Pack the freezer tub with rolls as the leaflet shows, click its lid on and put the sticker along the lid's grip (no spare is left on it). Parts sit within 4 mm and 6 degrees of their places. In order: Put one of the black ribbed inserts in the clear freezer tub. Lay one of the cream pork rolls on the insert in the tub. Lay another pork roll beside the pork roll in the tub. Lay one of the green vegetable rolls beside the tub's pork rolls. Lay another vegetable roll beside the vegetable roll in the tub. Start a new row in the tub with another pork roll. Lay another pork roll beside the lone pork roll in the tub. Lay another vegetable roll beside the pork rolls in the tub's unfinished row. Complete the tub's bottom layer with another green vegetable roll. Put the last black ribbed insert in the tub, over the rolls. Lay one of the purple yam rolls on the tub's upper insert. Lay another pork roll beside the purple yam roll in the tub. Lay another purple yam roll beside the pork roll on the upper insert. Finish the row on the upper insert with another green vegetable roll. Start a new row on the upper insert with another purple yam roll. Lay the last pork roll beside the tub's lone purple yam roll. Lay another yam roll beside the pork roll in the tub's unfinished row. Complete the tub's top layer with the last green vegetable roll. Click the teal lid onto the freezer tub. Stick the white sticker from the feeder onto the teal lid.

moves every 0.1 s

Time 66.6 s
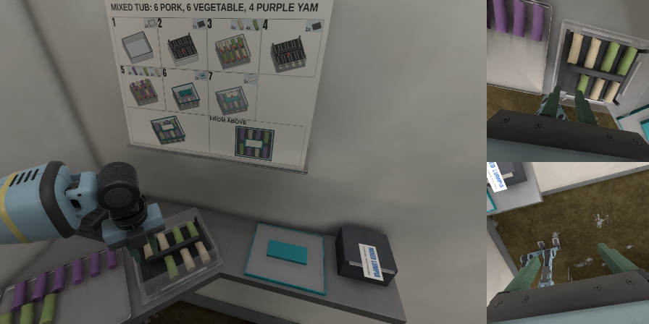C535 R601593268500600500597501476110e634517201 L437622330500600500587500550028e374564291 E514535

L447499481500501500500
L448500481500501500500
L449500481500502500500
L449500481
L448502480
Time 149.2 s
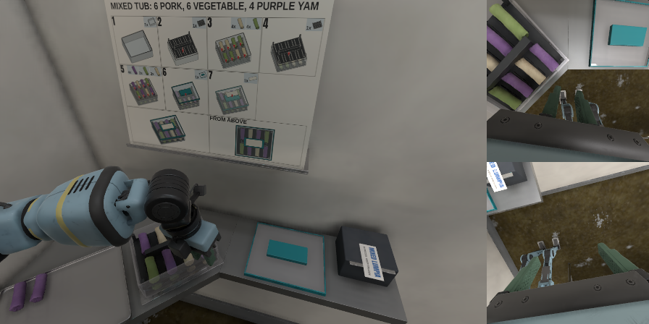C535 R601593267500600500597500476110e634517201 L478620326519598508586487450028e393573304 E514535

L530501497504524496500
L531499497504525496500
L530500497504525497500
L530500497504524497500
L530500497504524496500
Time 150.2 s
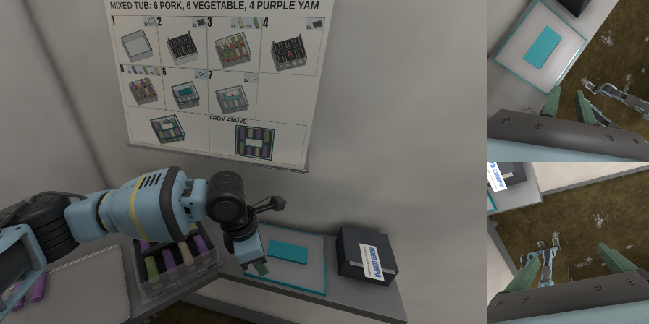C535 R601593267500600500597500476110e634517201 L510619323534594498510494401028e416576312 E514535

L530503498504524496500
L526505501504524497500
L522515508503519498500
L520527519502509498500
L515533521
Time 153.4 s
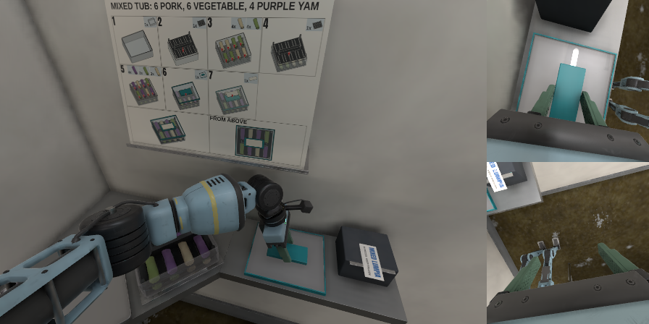C535 R601593267500600500597500476110e634517201 L530641346536593490474500403049e444582312 E514535

L497494489500500500490e490496503
L494488478
L490481466
L488476458
L489464463
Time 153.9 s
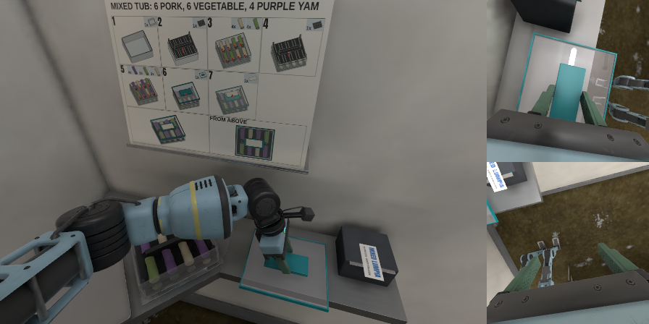C535 R601593267500600500597501476110e634517201 L526634332537593491474500403049e433581313 E514535

L490455472
L482457483
L470467494e469483502
L457481505e460487498
L449493513500499500500e454492492
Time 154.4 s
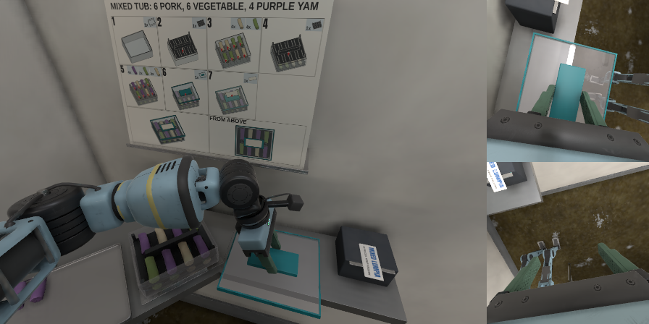C535 R601593267500600500597501476110e634517201 L513615325537593490474500403049e418573314 E514535

L449499517500492500500
L452499517500485500500
L454500517499482501500
L454500517500481500500
L454500516500480500500
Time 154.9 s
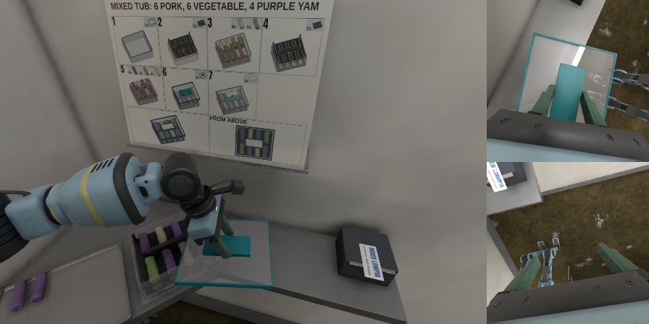C535 R601593267500600500597501476110e634517201 L490615333538593498496500400049e395571306 E514535

L453500516500480501500
L454500517500481501500
L454501517500481500500e470489479
L452502517500480500500e471488477
L454504516500482500500e475490478
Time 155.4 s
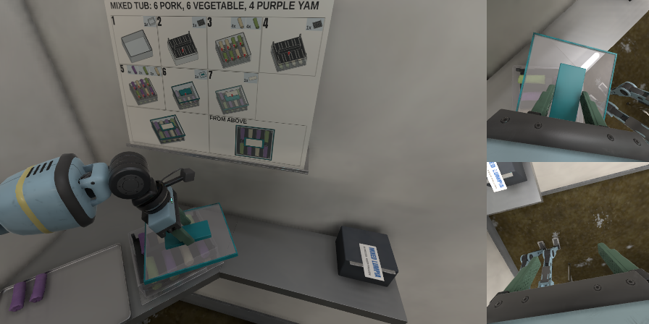C535 R601593267500600500597501476110e634517201 L462616343535593513536500407049e377566294 E514535

L464508512500486500500
L477514507500490500500
L490512504500494501500
L497509501
L501505500500500500500
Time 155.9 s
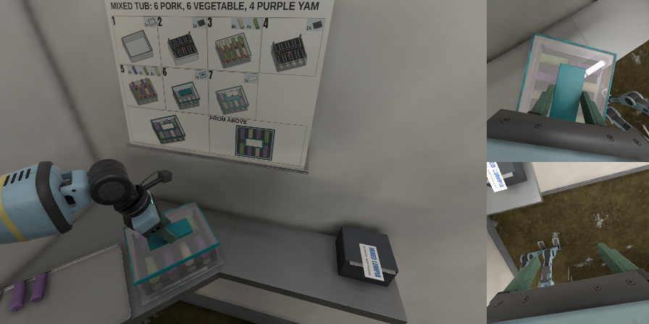C535 R601593267500600500597500476110e634517201 L450621346532593519551500414049e372565288 E514535

hold
hold
hold
L500501500500500499500
L500503500
L499505500499500499500
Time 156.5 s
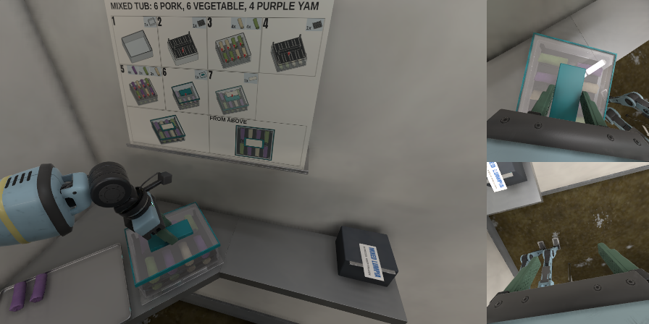C535 R601593267500600500597500476110e634517201 L451622346533592519551499414049e372566288 E514535

L500507500
L500508500
L500508500
L501509501
L502512500
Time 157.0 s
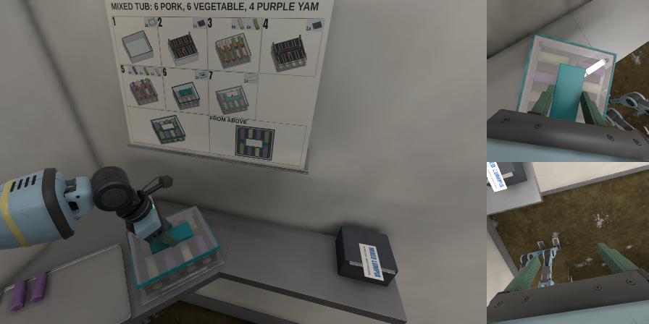C535 R601593268500600500597500476110e634517201 L451625347534592519550499414049e373567289 E514535

L502513501
L502514501
L502514501499500500500
hold
hold
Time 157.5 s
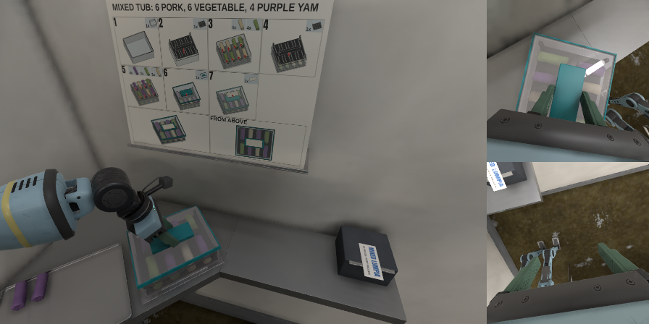C535 R601593268500600500597500476110e634517202 L451625348534592519550499414050e373567289 E514535

L501508500
L500502500
L500498500
L500495500
L500494500
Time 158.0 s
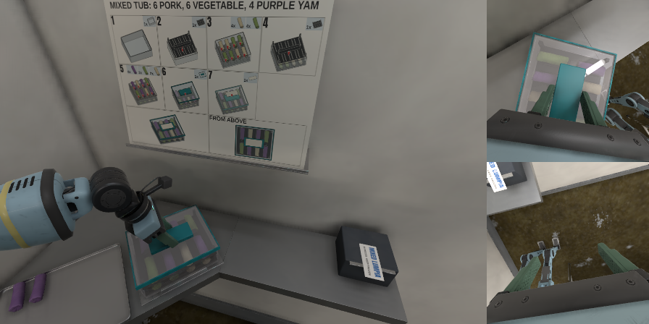C535 R601593267500600500597500476110e634517201 L450625346534592519550499414049e372567288 E514535

hold
hold
L500496500
hold
hold
hold
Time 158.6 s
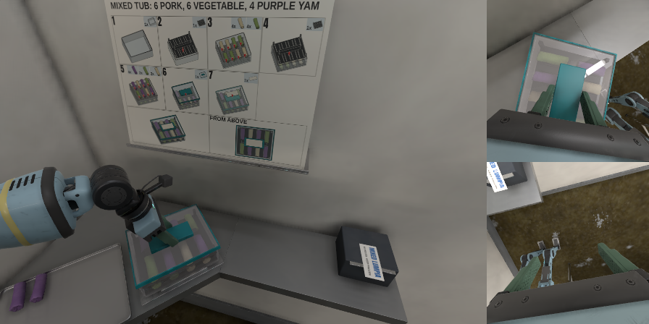C535 R601593267500600500597500476110e634517201 L451624347534592518550499414049e373567288 E514535

L500500499
L500503499
L500503499
hold
hold
L500500499499500500511
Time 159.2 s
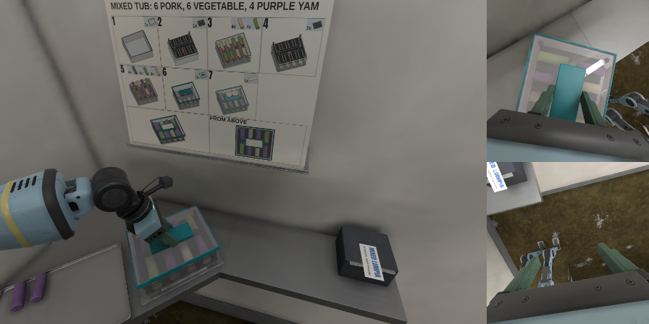C535 R601593267500600500597500476110e634517201 L451625347534592519550499414049e372567288 E514535

hold
hold
L499501500
L500494500
L501482500
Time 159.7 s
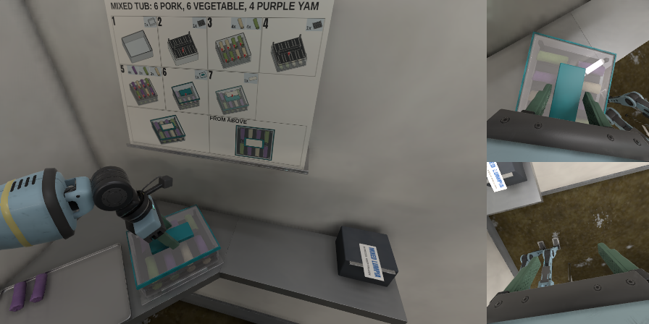C535 R601593267500600500597500476110e634517201 L451624347534592518550498414060e372567288 E514535

L512478496504502501500
L532485490511505502500
L548495486516507504500e518508517
L554500485518507504500
L554502485518507503500
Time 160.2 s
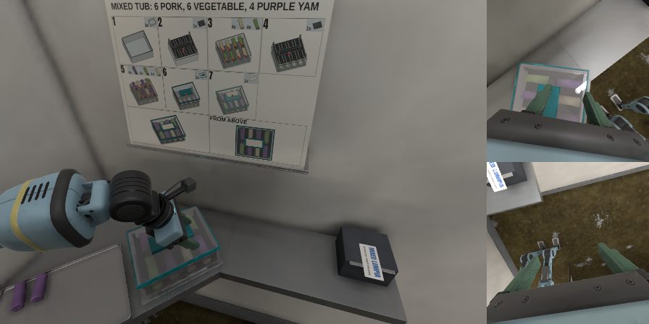C535 R601593267500600500597500476110e634517201 L468618342532589534542519411060e379569295 E514535

L553503484517508503500
L553502484517508504500
L554502484517507504500e547521521
L554502484518507503500e550520518
L554502484518508503500e553520515
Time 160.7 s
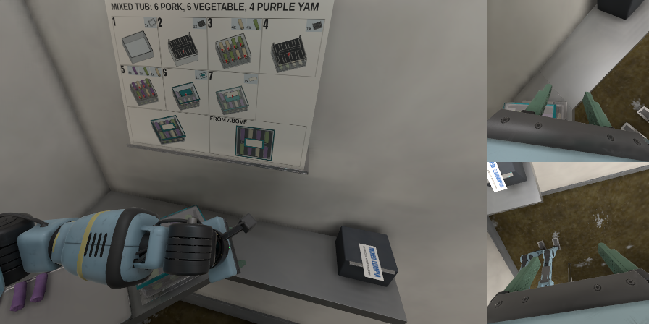C535 R601593268500600500597500476110e634517201 L497620333532576556528549417060e403581306 E514535

L553502483517508504500e556519511
L554501483518508504500e558516508
L554501484518507503500e558512503
L555502483517507503500e558510500
L554501483517508504500e557507496
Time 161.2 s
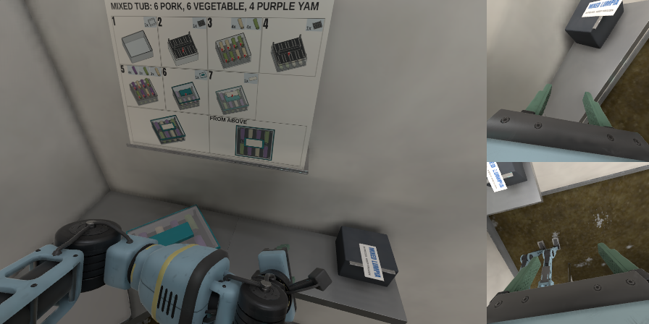C535 R601593268500600500597500476110e634517201 L527620324537557573513575435060e434589309 E514535

L554502482517508504500e556506493
L555501482518508503500e555503489
L555501482518508503500e554501486
L554501483517508504500e552499482
L553504485516507504500e549499479
